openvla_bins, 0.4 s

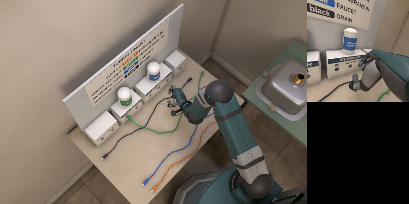R 77 -22 1548, -55 12 83, 7 -98 19, 18, tips 17 24 106, 17 70 108, 7 44 74. Camera 2287, 1 -42 -91

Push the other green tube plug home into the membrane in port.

155 105 139 169 159 99 49 128 128 128 128 128 128 128 128 128
